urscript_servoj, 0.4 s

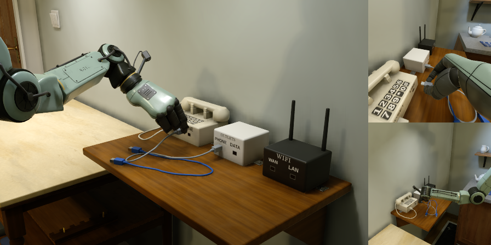R joints -18 23 75 -48 -92 125, 699 20 67, 51 -11 -85, -19 -98 2, 2, tips 19 41 148, 22 71 149, 9 55 76, -14 51 67. Torso joints 786. Camera -55 -674 424, 71 63 -32, 66 -75 -1
servoj([-0.3205, 0.4017, 1.3087, -0.8316, -1.6026, 2.1899])
rq_move(250)
set_thumb([0.019, 0.041, 0.148])
set_index([0.022, 0.071, 0.149])
set_middle([0.009, 0.055, 0.076])
set_ring([-0.014, 0.051, 0.067])
set_torso([0.786])

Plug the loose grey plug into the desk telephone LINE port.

servoj([-0.3234, 0.4001, 1.2402, -0.8195, -1.4773, 2.1799])
rq_move(255)
set_thumb([0.021, 0.056, 0.143])
set_index([0.024, 0.056, 0.145])
set_middle([0.009, 0.054, 0.076])
set_ring([-0.014, 0.051, 0.068])
